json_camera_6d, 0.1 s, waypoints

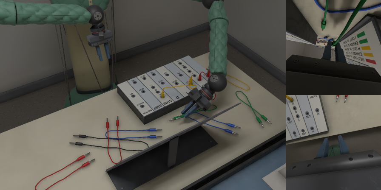R -186 -184 1490, 16 87 47, -85 36 -38, 29. L 199 89 1446, -70 71 13, 49 60 -63, 13. Camera 1938, 0 -72 -70
{"right": {"position": [-0.186, -0.184, 1.490], "rotation": [0.497, 0.338, -0.799, -0.853, 0.362, -0.376], "gripper": 0.029}, "left": {"position": [0.199, 0.089, 1.446], "rotation": [0.521, 0.375, 0.767, 0.493, 0.601, -0.629], "gripper": 0.013}}

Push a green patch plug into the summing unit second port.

{"right": {"position": [-0.187, -0.183, 1.489], "rotation": [0.494, 0.336, -0.802, -0.853, 0.363, -0.374], "gripper": 0.029}, "left": {"position": [0.198, 0.011, 1.369], "rotation": [0.674, 0.284, 0.683, 0.402, 0.635, -0.660], "gripper": 0.000}}
